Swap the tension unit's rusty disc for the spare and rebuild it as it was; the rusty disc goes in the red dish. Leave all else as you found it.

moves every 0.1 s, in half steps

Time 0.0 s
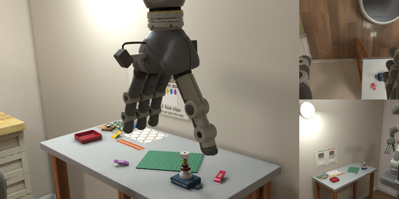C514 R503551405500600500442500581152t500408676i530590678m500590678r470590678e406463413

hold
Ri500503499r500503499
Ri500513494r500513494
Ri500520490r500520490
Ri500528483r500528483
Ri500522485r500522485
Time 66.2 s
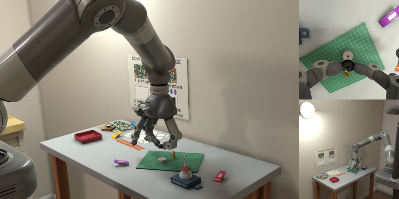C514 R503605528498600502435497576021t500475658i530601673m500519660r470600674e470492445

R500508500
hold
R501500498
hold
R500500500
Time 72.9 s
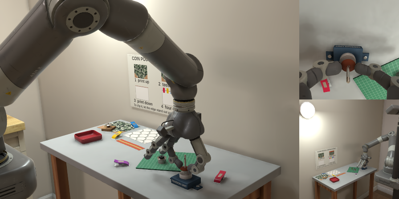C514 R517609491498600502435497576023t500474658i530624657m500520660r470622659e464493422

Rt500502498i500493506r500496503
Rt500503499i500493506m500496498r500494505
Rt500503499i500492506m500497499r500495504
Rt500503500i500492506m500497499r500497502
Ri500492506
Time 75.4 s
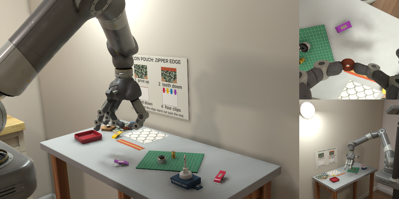C514 R472593549497600501413497549019t500476658i530601673m500518660r470609669e464485455

R415500610500472500500e508520594
R414500612502476501500e501522597
R413500611503478499500e493526599
R414502609503482499500e486530602
R414508609502484501500e480534605
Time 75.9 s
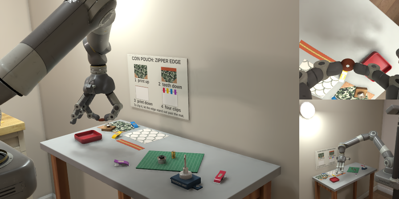C514 R448593580497600500405497530019t500476658i530601673m500518660r470609669e463492484

R423514601502486501500e476536600
R433518585503490499500e475536586
R451518564503494499500
R469516542503496499500
R485512524
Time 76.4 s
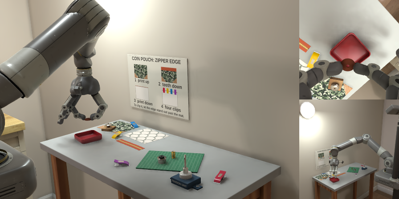C514 R433598599497600500403497522019t500476658i530601673m500518660r470609669e456501505

R495504508502498501500
hold
hold
hold
R496508500
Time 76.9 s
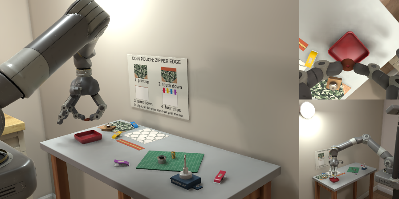C514 R433599599497600501402497521019t500476658i530601673m500518660r470609669e456502506

R492518497
R494532499
R498544499
R500552500
R500550500e510526511
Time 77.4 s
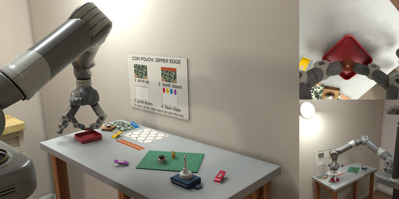C514 R432608599497600500402497521019t500476658i530601673m500518660r470609669e457506508

R500536500e509522508
R501522498e507514504
R501512498
R500508500
R500504500
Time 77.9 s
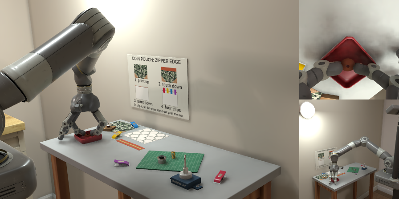C514 R432615599497600501402497521019t500476658i530601673m500518660r470609669e459509510

Rt500503499i500499501m500495497
hold
hold
Rt500502500m500497499r500501499
Rt500500499i500501499m500500501r500501500
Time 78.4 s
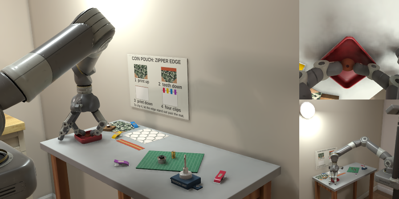C514 R432615599497600501402497521019t500475658i530600674m500518660r470608670e459509510

Rt500498500m500502501
Rt500497500m500503500r500501499
Rt500495500m500505500
Ri500509495m500508500r500506496
Rt500498500i500514491m500506500r500511492
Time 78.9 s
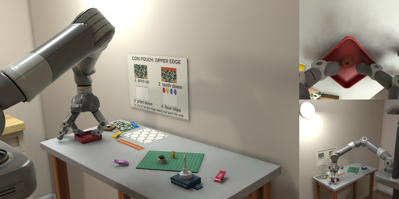C514 R432615599497600501402497521030t500471658i530606671m500524661r470613667e459509510

Ri500518488r500511491
Ri500514490
Ri500510493r500505496
R500496500i500505496r500508493
R500490500i500502498
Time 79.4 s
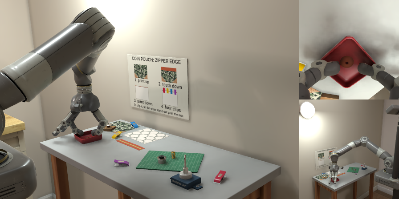C514 R432614599497600501402497521032t500471658i530623659m500526661r470622660e458509510

R500476500i500501499r500505496
R500460500i500503498
R502452504500502500500i500504496
R509450512500504500500i500502498
R521458527500510500500
